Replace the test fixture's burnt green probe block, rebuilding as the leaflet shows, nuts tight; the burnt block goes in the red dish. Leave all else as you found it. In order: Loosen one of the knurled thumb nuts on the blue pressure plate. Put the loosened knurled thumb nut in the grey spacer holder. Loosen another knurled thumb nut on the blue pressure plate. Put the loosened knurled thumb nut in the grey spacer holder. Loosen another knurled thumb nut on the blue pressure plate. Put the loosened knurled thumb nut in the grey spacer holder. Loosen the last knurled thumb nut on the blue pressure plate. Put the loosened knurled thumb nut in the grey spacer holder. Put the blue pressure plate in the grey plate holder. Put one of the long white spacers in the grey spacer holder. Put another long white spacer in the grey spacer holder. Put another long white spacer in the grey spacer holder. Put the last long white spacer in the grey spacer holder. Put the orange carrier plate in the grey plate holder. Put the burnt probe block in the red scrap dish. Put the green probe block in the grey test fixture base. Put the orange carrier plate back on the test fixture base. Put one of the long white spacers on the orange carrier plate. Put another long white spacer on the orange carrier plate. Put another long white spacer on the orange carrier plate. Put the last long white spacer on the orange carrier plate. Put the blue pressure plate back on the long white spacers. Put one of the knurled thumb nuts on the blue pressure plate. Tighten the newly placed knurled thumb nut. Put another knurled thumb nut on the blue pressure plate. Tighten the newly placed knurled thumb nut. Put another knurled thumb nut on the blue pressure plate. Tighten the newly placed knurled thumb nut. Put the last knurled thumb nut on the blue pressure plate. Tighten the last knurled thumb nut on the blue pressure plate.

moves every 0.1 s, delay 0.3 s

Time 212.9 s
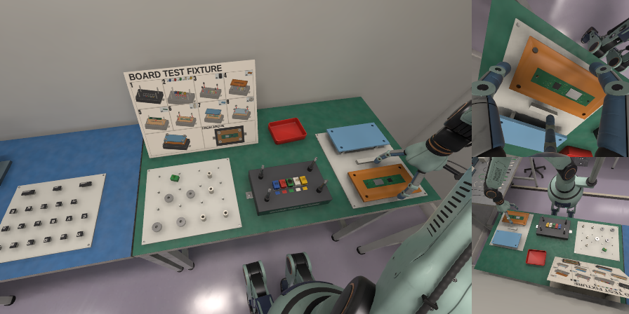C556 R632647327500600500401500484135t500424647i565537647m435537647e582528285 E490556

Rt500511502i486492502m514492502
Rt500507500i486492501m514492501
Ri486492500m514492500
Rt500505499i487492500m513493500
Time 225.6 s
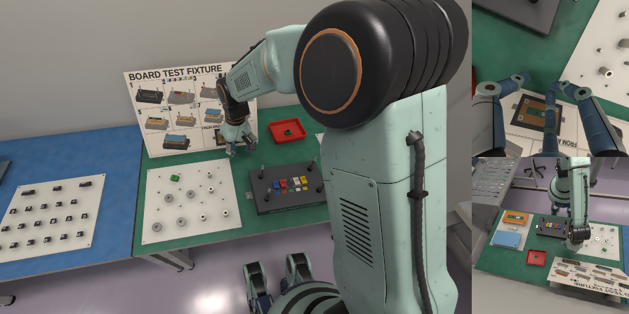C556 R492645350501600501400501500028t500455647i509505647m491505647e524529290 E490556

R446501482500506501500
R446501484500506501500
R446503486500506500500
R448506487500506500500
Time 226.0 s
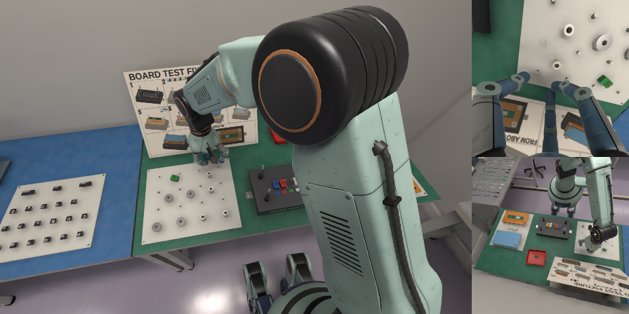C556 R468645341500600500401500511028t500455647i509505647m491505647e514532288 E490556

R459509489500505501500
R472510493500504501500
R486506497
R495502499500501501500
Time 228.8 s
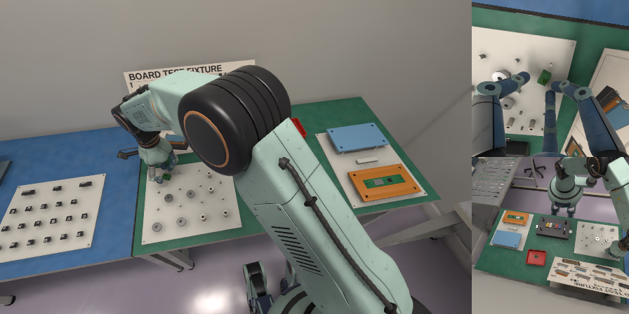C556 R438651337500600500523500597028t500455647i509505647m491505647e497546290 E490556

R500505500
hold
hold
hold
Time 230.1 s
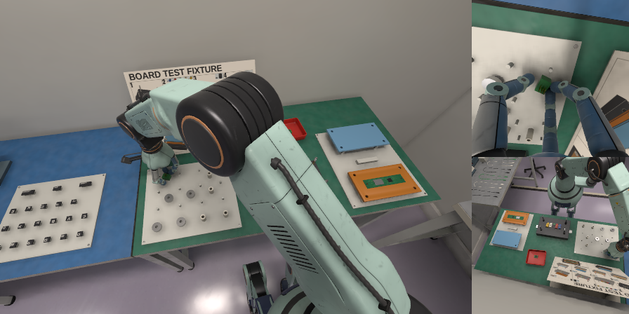C556 R438656337500600500524500597019t500465649i508504647m493504647e496548291 E490556

Rt500508499
Rt500507499
Rt500508498i499499499m501499499
Rt500510497i498498499m501498499
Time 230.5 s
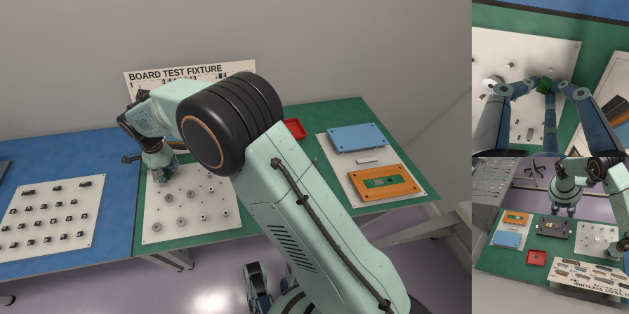C556 R438656337500600500524500597014t500473648i508505647m493505647e496548291 E490556

R500498500t500510496i498496498m501496498
R501496500t500510496i497494498m501494498
R505496497t500510496i497493497
R509499493t500511496m503493497
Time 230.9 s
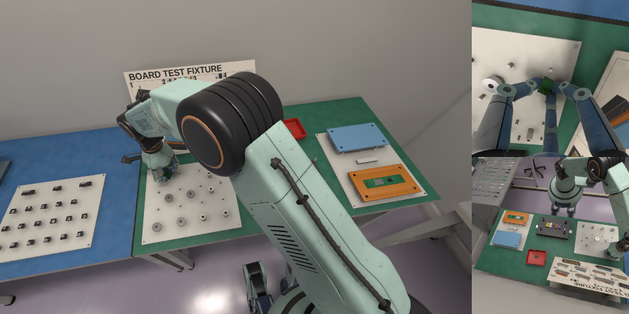C556 R438656337500600500524500597013t500476648i507506647m493506647e496548291 E490556

R507502495
R503504498
R500503500
hold
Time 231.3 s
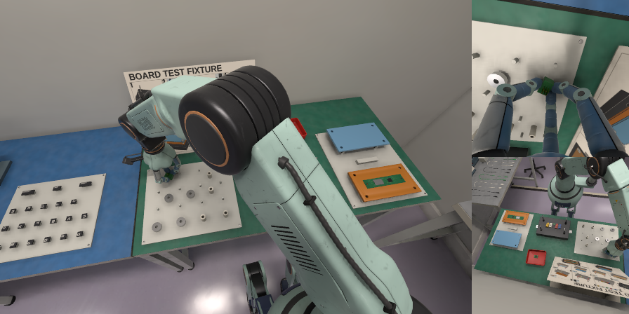C556 R441656335500600500524500597012t500476648i507506647m493506647e498545290 E490556

hold
Rt500496499i502499500m498499500
Rt500497499i504498500m497498500
Rt500497499i505497500m496498500
Rt500496499m496498500
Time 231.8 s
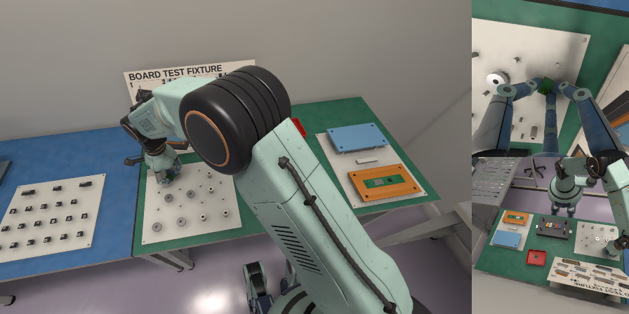C556 R441656335500600500524500597013t500475648i507506647m492506647e498546290 E490556

Rt500496499m498499500
Rt500496499i499500500m501500500
Rt500493501i497502500m502501500
Rt500492501m503501500
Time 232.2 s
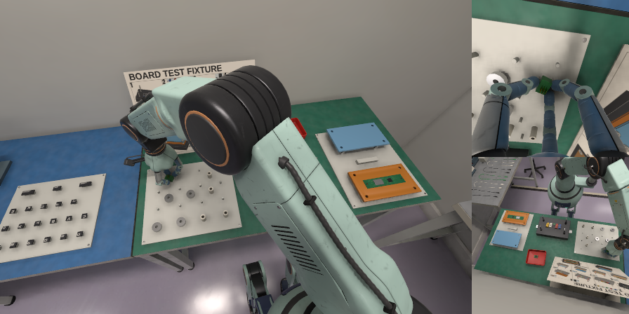C556 R441656335500600500524500597020t500470647i512503647m489504647e498546290 E490556

Rt500492501
Rt500494500
Rt500494500
Rt500496499
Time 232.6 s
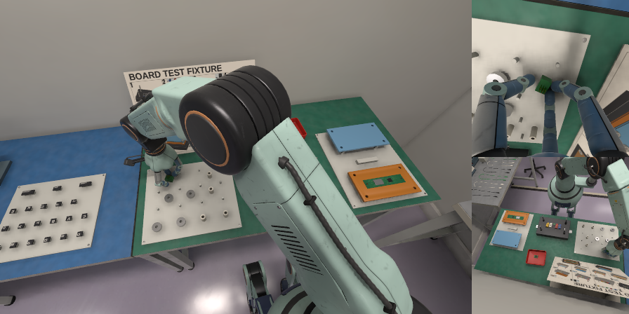C556 R441656335500600500524500597024t500461647i509505647m491505647e498546290 E490556

hold
R500500501
R500498502
R501489501
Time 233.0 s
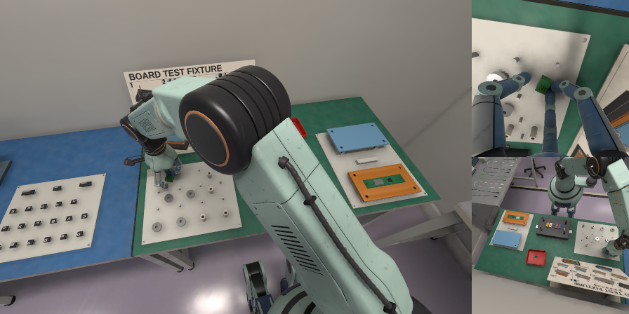C556 R441656335500600500524500597027t500456647i509505647m491505647e498546290 E490556

R500482501500498500500
R499484500500487500500
R498491499500475500500
R496495498500463500500
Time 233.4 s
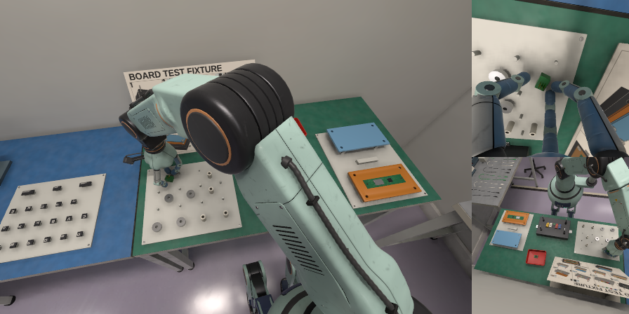C556 R441652336500600500522500597027t500455646i509505647m491505647e499544290 E490556

R494496498499455500500
R493498497499451500500
R493500497500451500500
R494500498500451501500
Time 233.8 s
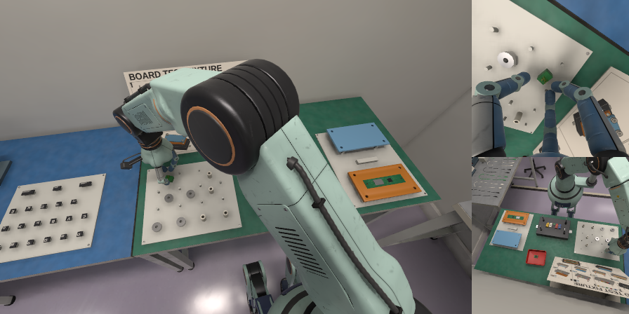C556 R439649335500600500471500596027t500455646i509505647m491505647e499543289 E490556

R495500498499452500500
R496500498500459500500
R496501498500469500500
R498500499500482500500
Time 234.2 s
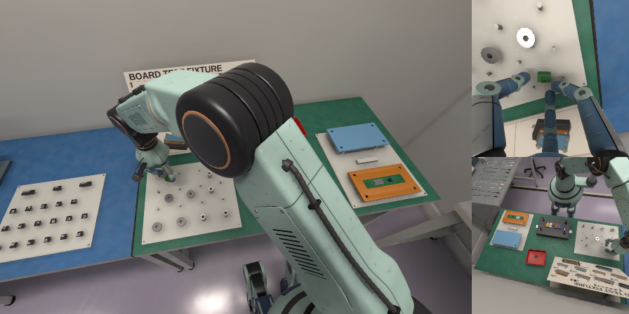C556 R437649334500600500414500551027t500455646i509505647m491505647e497544288 E490556

hold
R500500500
hold
R500501500
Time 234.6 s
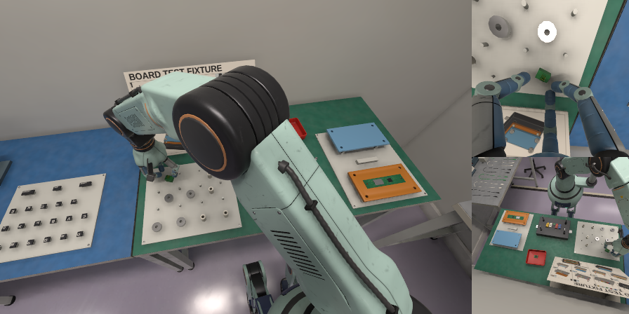C556 R436649333500600500403500523027t500455646i509505647m491505647e497544288 E490556

R500504499500499500500
R499509498
R499512498500499500500
R500513499
R500512500
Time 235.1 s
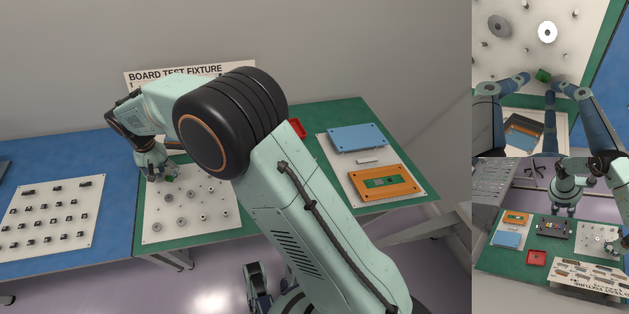C556 R436651333500600500402500522027t500455646i509505647m491505647e496545288 E490556

R500509500
R500505500
hold
hold
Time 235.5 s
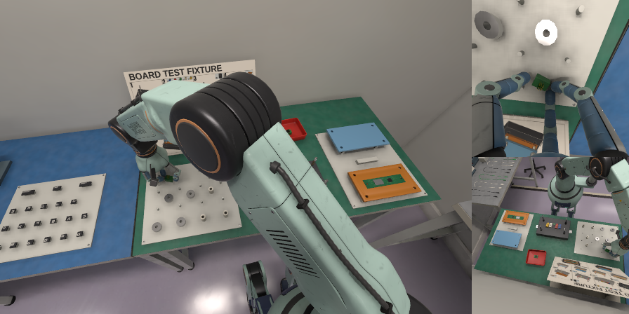C556 R435656333500600500402500522027t500455646i509505647m491505647e495547289 E490556

hold
Rt500505501i498499500m502499500
hold
Rt500505501
Rt500506500
Rt500507500
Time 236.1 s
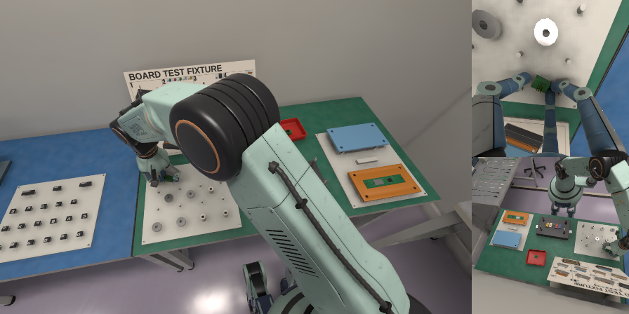C556 R436656333500600500402500522023t500459647i508504647m492504647e495548289 E490556

Rt500507500
Rt500507500
Rt500508499i499499499m501500499
Rt500509498i498498498m500499499
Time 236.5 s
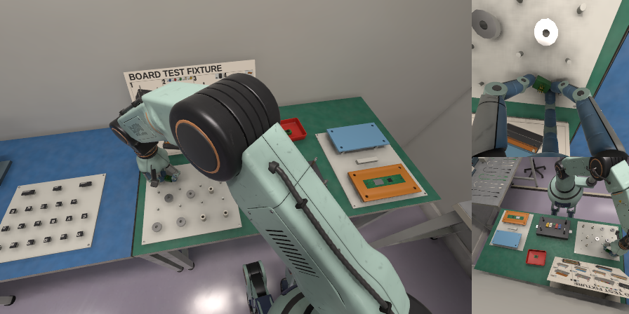C556 R436656333500600500402500522019t500465648i508505647m493504647e495548289 E490556

Rt500510498i498496498
Rt500510497i498494497m500496498
Ri498493497m501494498
R500499500t500510497i497493497m502493497
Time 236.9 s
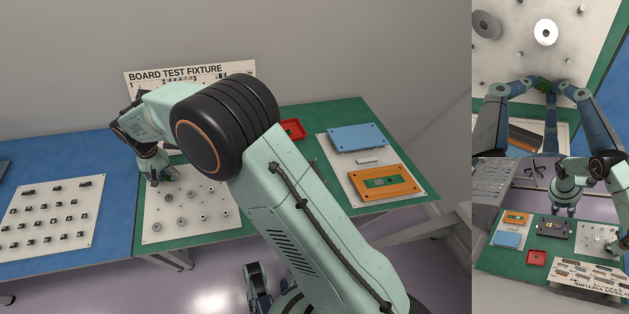C556 R436656333500600500402500522018t500468648i507506647m492506647e495547289 E490556

R500494500
R500487500500501500500
R501477500500504500500
R505467500500508500500
